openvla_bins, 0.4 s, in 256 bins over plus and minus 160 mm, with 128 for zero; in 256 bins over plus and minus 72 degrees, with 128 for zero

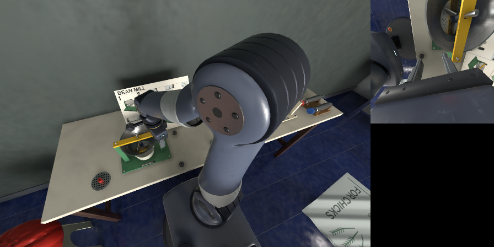R -116 75 615, 0 62 79, -60 -63 50, 50. Base. Camera 742, 0 -62 -79

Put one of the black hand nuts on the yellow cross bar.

169 179 167 127 112 108 115 128 128 128
